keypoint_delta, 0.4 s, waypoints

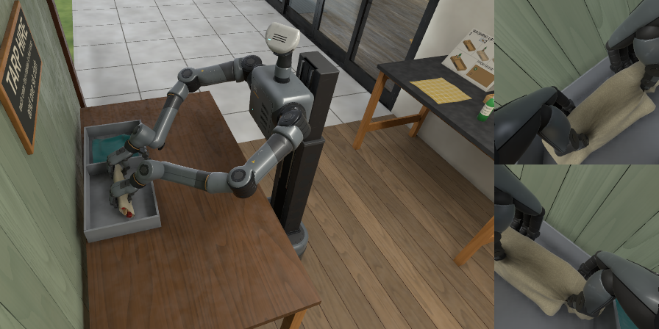R -481 1075 1023, -13 98 -12, -91 -16 -37, 9, tips 15 29 123, 25 62 126, 6 48 123, -13 48 121. L -432 1077 889, -17 99 2, 95 16 27, 19, tips 17 -21 124, 25 -59 125, 6 -54 125, -13 -55 120. Base. Camera 1129, 5 69 72, 100 -7 0

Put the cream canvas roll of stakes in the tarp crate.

R504504500520500509536508515t503517495i499483495m500500500r500500500 L503507502516497504544507512t501480495i499512496m500506497r500500500 B500500500
